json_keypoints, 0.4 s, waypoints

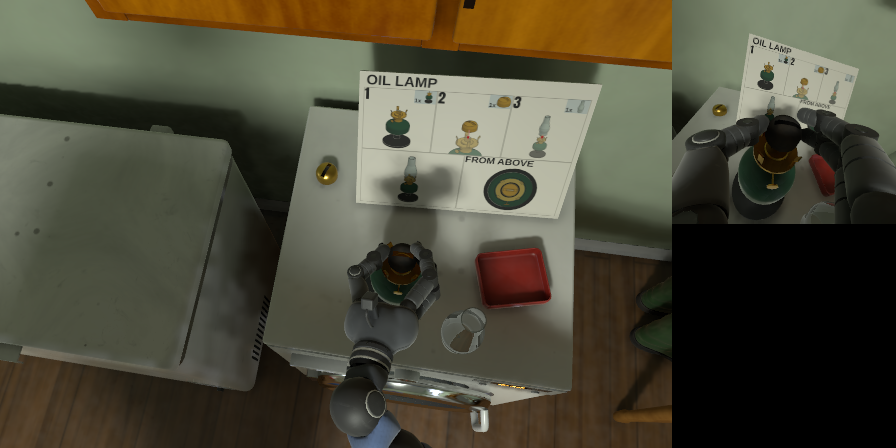R 809 -210 227, 94 2 -34, 10 -97 23, 38, tips 0 -31 177, 15 26 177, -15 33 179. Camera 541 -243 1113, 31 16 -94, 30 -95 -6
{"arm": {"points": [696.4, -211.9, 268.3, 806.2, -181.4, 220.9, 812.1, -237.6, 234.0], "thumb": [0.0, -30.9, 176.7], "index": [15.2, 26.4, 176.8], "middle": [-15.2, 32.9, 178.5]}}

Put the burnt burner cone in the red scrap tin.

{"arm": {"points": [696.5, -211.3, 270.6, 807.1, -188.1, 224.8, 811.5, -229.4, 234.5], "thumb": [0.0, -25.9, 174.7], "index": [15.2, 26.5, 176.8], "middle": [-15.2, 25.2, 176.7]}}
